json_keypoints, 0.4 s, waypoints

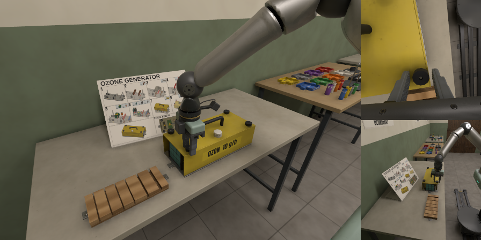R 534 194 115, 0 0 -100, -100 9 0, 38. Base. Camera 129 469 511, 74 -44 -51, -52 -85 -1
{"arm": {"points": [533.4, 194.3, 235.4, 562.5, 191.5, 115.4, 504.8, 197.0, 115.3]}, "base": [0.0, 0.0, 0.000]}

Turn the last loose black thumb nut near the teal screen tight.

{"arm": {"points": [534.2, 193.5, 234.8, 554.4, 214.6, 114.8, 514.2, 172.7, 114.7]}, "base": [0.1, 0.3, 0.000]}
